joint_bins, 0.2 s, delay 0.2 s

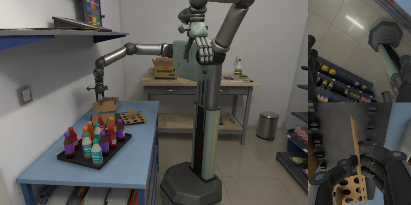R joints 97 23 -124 54 -71 18 -140, 676 -313 148, 1 -11 -99, -12 -99 11, 0, tips 0 -9 143, 23 5 146, 0 5 146, -23 5 146. L joints 4 146 5 101 -85 57 -165, 386 458 540, 0 0 -100, 0 -100 0, 126, tips 0 76 145, 23 -74 147, 0 -74 147, -23 -74 147. Torso joints 837. Base. Camera 948 1180 636, -42 -85 -32, -90 45 -1

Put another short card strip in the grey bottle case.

140 157 128 152 126 116 131 0 128 128 128 128 128 128 128 128 128 128 128 128 128 128 128 128 128 128 128 255 128 128 128 128 128 128 128 128 128 128 128 128 128 128 128 128
